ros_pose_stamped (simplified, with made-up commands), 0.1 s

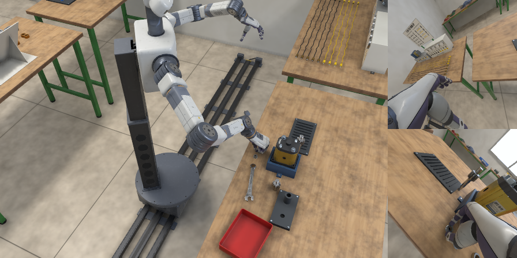R 489 -384 15, 0 0 -100, 94 -34 0, 6, tips 15 32 124, 16 61 125, 7 45 63, -10 43 56, -22 42 51. L 590 205 298, 0 0 -100, -100 0 0, 96, tips 15 12 123, 21 -106 124, 4 -106 125, -13 -107 122, -28 -104 102. Base. Camera 9 -1438 1372, 9 68 -73, 99 -17 -3
right_pose: {position: {x: 0.4894, y: -0.3838, z: 0.0151}, orientation: {x: -0.818, y: -0.576, z: 0.002, w: 0.000}}
right_gripper: {position: 0.0058}
right_thumb: {thumb_x: 0.0154, thumb_y: 0.0323, thumb_z: 0.1242}
right_index: {index_x: 0.0157, index_y: 0.0610, index_z: 0.1254}
right_middle: {middle_x: 0.0068, middle_y: 0.0452, middle_z: 0.0631}
right_ring: {ring_x: -0.0103, ring_y: 0.0427, ring_z: 0.0559}
right_little: {little_x: -0.0219, little_y: 0.0417, little_z: 0.0505}
left_pose: {position: {x: 0.5903, y: 0.2051, z: 0.2977}, orientation: {x: -0.707, y: 0.707, z: 0.000, w: 0.000}}
left_gripper: {position: 0.0960}
left_thumb: {thumb_x: 0.0150, thumb_y: 0.0120, thumb_z: 0.1231}
left_index: {index_x: 0.0211, index_y: -0.1056, index_z: 0.1242}
left_middle: {middle_x: 0.0040, middle_y: -0.1062, middle_z: 0.1253}
left_ring: {ring_x: -0.0126, ring_y: -0.1069, ring_z: 0.1215}
left_little: {little_x: -0.0282, little_y: -0.1044, little_z: 0.1022}
base: {forward: 0.0000, left: 0.0000, turn_left: 0.000}

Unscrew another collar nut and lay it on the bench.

right_pose: {position: {x: 0.4898, y: -0.3841, z: 0.0148}, orientation: {x: -0.818, y: -0.576, z: 0.002, w: 0.000}}
right_gripper: {position: 0.0108}
right_thumb: {thumb_x: 0.0154, thumb_y: 0.0283, thumb_z: 0.1242}
right_index: {index_x: 0.0157, index_y: 0.0650, index_z: 0.1254}
right_middle: {middle_x: 0.0068, middle_y: 0.0452, middle_z: 0.0630}
right_ring: {ring_x: -0.0107, ring_y: 0.0422, ring_z: 0.0558}
right_little: {little_x: -0.0214, little_y: 0.0417, little_z: 0.0504}
left_pose: {position: {x: 0.5904, y: 0.2051, z: 0.2976}, orientation: {x: -0.707, y: 0.707, z: 0.000, w: 0.000}}
